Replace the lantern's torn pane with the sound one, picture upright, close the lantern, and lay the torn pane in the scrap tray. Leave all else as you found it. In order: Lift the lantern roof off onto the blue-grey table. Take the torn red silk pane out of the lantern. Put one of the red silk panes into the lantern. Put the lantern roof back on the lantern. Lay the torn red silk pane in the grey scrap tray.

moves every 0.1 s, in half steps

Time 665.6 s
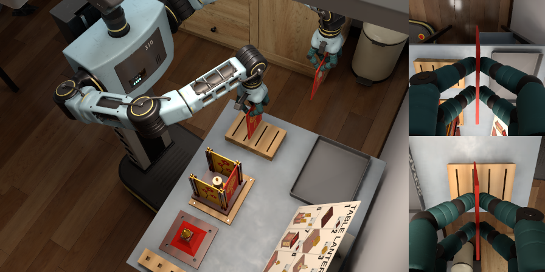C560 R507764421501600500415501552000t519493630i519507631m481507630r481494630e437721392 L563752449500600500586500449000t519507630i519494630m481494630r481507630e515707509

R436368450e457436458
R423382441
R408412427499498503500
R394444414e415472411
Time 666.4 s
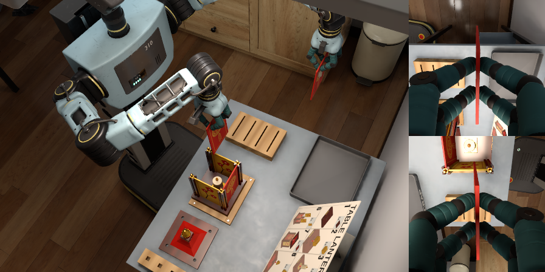C560 R477744397501600499414502552000t519494630i519507631m481507630r481494630e412710368 L563751449500600500586500449000t519507630i519494630m481494630r481507630e515707509

R397504419
R416512433
R442520457
R467524475
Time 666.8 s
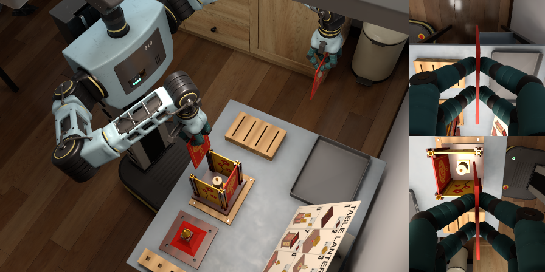C560 R465746387501600500414501551000t518493630i519507631m481507630r481494630e398713359 L563751449500600500586500449000t519507630i519494630m481494630r481507630e515707509

R484520489
hold
hold
R496502500
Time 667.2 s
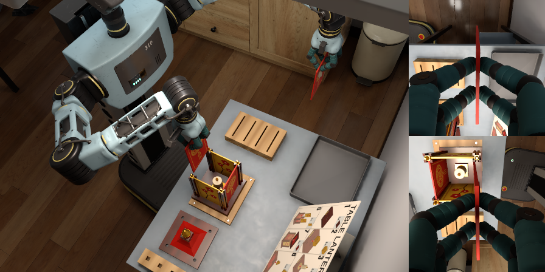C560 R464748386500600500414500551000t518493630i519507631m481507630r481494630e396714358 L563752449500600500586500449000t519507630i519494630m481494630r481507630e515707509

hold
hold
hold
R498502501502502503500
R499504503503502505500
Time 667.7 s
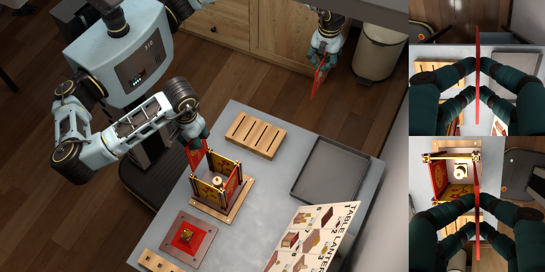C560 R464749386499600500414499551000t518493630i519507631m481507630r481494630e396714358 L563751449500600500586500449000t519507630i519494630m481494630r481507630e515707509

R499508503503502505500
R498512501
R498512501
R497514499
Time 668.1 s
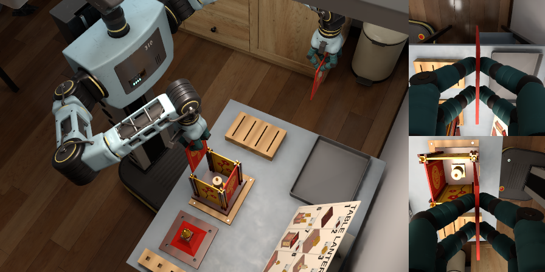C560 R464750386497600502415497552000t518493630i519507631m481507630r481494630e397715358 L563752449500600500586500449000t519507630i519494630m481494630r481507630e515707509

R498514501
R497514502t500518490m500469478r500530479
R497514502
R497514499
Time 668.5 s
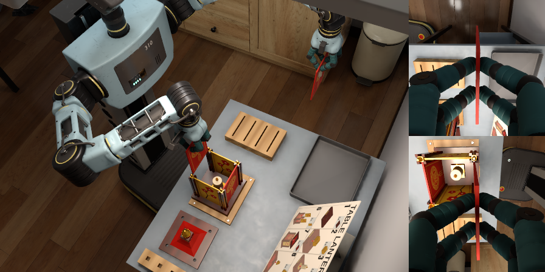C560 R464753386497600502415497552000t518493630i519507631m481507630r481494630e397716358 L563752449500600500586500449000t519507630i519494630m481494630r481507630e515707509

R497514499
R497514499
R498514501
R497512502
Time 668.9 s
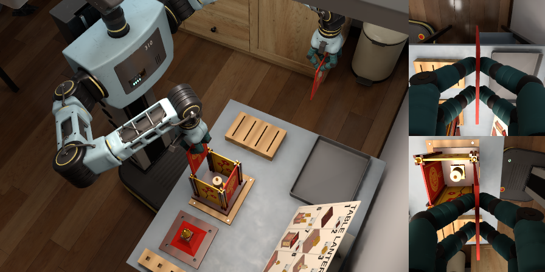C560 R464755386497600502415497552000t518493630i519507631m481507630r481494630e397717357 L563752449500600500586500449000t519507630i519494630m481494630r481507630e515707509

R497508502
hold
hold
R497500499
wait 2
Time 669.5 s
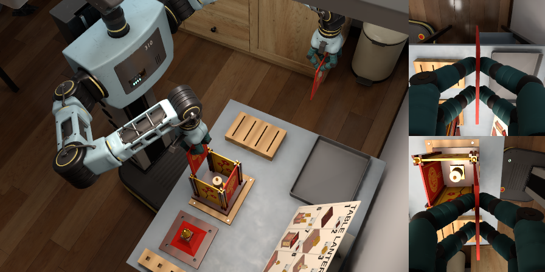C560 R464756386497600502415497552000t518493630i519507631m481507630r481494630e396718357 L563752449500600500586500449000t519507630i519494630m481494630r481507630e515707509

R498510501
R498524501
R498546501e497514495
R497562499
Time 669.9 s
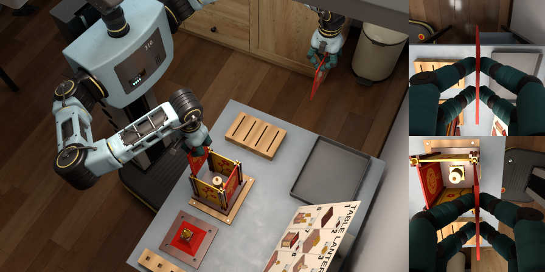C560 R464761386497600502415497552000t518493630i519507630m481507630r481494630e396719357 L563751449500600500586500449000t519507630i519494630m481494630r481507630e515707509

R497574502
R497580502
R496582500502500499500
R496584500
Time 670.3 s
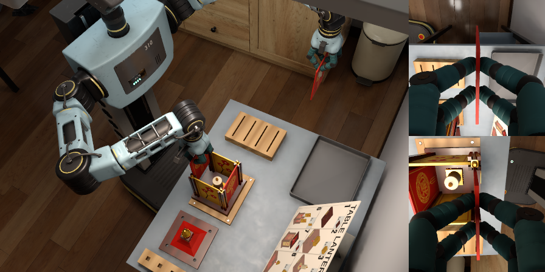C560 R464773386497600502415496552000t518493630i519507630m481507630r481494630e396724355 L563752449500600500586500449000t519507630i519494630m481494630r481507630e515707509

R497582499
R497578502e503526498
R498566501500500500500
R497552502
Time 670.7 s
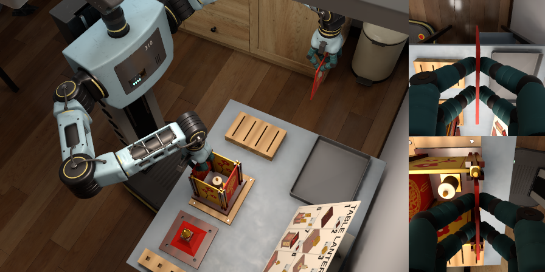C560 R464785386497600502415496552000t518493630i519507630m481507630r481494630e395728355 L563752449500600500586500449000t519507630i519494630m481494630r481507630e515707509

R498538501
R497528502
R498522501 Lt500482490m500530478r500469478
R497518499
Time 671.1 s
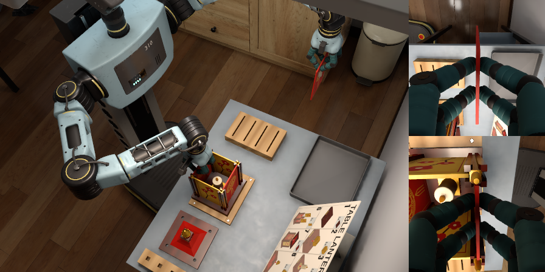C560 R464790386497600502415496552000t518493630i519507630m481507630r481494630e396731354 L563751449500600500586500449000t519507630i519494630m481494630r481507630e515707509

R497512499
Rt500514493i500475484m500475484r500524485
Rt500505498i500491496m500491496r500509496
Rt500499500i500501500m500501500r500499500
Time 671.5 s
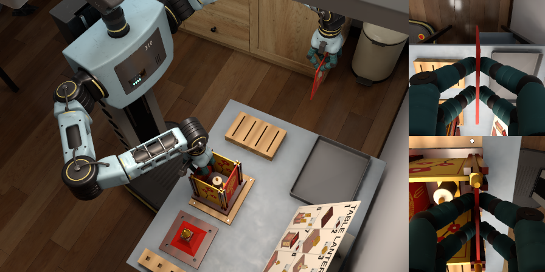C560 R464791386497600502415496552000t518493630i519507631m481508631r481493631e396731354 L563752449500600500586500449000t519507630i519494630m481494630r481507630e515707509

Rt500497500i500503500m500503500r500497500
Rt500495500i500505500m500505500r500495500
R498500501t500487500i500513500m500513500r500487500
Rr500487500
